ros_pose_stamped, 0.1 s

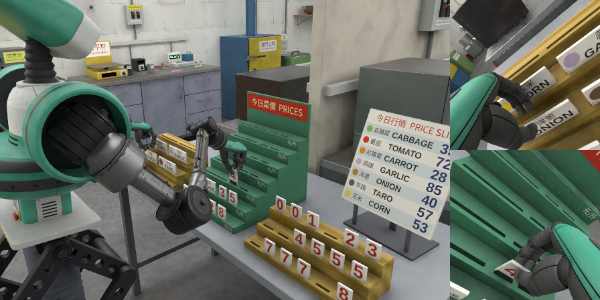R 573 -29 152, 13 0 -99, 99 0 13, 2, tips 15 37 124, 23 54 125, 6 54 125, -10 42 56, -22 42 51. L 514 469 120, 20 0 -98, -98 2 -20, 18, tips 15 -31 124, 24 -63 125, 6 -63 125, -10 -40 66, -21 -39 59. Base. Camera -191 -930 662, 59 73 -35, 77 -64 -3
right_pose: {position: {x: 0.5732, y: -0.0288, z: 0.1518}, orientation: {x: 0.706, y: 0.706, z: 0.047, w: 0.045}}
right_gripper: {position: 0.0017}
right_thumb: {thumb_x: 0.0152, thumb_y: 0.0371, thumb_z: 0.1240}
right_index: {index_x: 0.0234, index_y: 0.0537, index_z: 0.1248}
right_middle: {middle_x: 0.0062, middle_y: 0.0538, middle_z: 0.1248}
right_ring: {ring_x: -0.0100, ring_y: 0.0423, ring_z: 0.0560}
right_little: {little_x: -0.0219, little_y: 0.0420, little_z: 0.0509}
left_pose: {position: {x: 0.5145, y: 0.4686, z: 0.1204}, orientation: {x: -0.698, y: 0.709, z: -0.071, w: 0.073}}
left_gripper: {position: 0.0177}
left_thumb: {thumb_x: 0.0151, thumb_y: -0.0305, thumb_z: 0.1243}
left_index: {index_x: 0.0242, index_y: -0.0631, index_z: 0.1250}
left_middle: {middle_x: 0.0062, middle_y: -0.0634, middle_z: 0.1254}
left_ring: {ring_x: -0.0098, ring_y: -0.0402, ring_z: 0.0661}
left_little: {little_x: -0.0215, little_y: -0.0388, little_z: 0.0593}
base: {forward: 0.0000, left: 0.0000, turn_left: 0.000}

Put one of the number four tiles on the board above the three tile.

right_pose: {position: {x: 0.5732, y: -0.0301, z: 0.1484}, orientation: {x: 0.706, y: 0.705, z: 0.045, w: 0.044}}
right_gripper: {position: 0.0000}
right_thumb: {thumb_x: 0.0159, thumb_y: 0.0465, thumb_z: 0.1211}
right_index: {index_x: 0.0223, index_y: 0.0486, index_z: 0.1229}
right_middle: {middle_x: 0.0063, middle_y: 0.0494, middle_z: 0.1225}
right_ring: {ring_x: -0.0105, ring_y: 0.0418, ring_z: 0.0566}
right_little: {little_x: -0.0212, little_y: 0.0411, little_z: 0.0515}
left_pose: {position: {x: 0.5151, y: 0.4687, z: 0.1198}, orientation: {x: -0.698, y: 0.709, z: -0.071, w: 0.073}}
left_gripper: {position: 0.0179}
left_thumb: {thumb_x: 0.0151, thumb_y: -0.0304, thumb_z: 0.1243}
left_index: {index_x: 0.0242, index_y: -0.0632, index_z: 0.1250}
left_middle: {middle_x: 0.0062, middle_y: -0.0628, middle_z: 0.1254}
left_ring: {ring_x: -0.0098, ring_y: -0.0402, ring_z: 0.0663}
left_little: {little_x: -0.0213, little_y: -0.0389, little_z: 0.0592}
base: {forward: 0.0001, left: -0.0001, turn_left: 0.000}
